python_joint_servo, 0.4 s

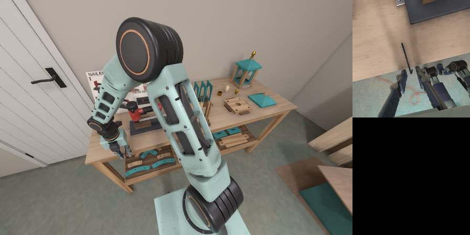R joints -19 32 27 114 -23 40 -120, 365 290 11, 0 -1 -100, 1 -100 1, 30. Torso joints 279. Base. Camera -3 111 616, 66 -20 -72, -30 -96 0
arm.servo_j([-0.325, 0.565, 0.478, 1.985, -0.407, 0.690, -2.094])
arm.gripper.move(0.030)
torso.move(0.279)
base.move(0.000, 0.000, 0.000)

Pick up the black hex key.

arm.servo_j([-0.316, 0.569, 0.484, 1.980, -0.400, 0.694, -2.105])
arm.gripper.move(0.000)
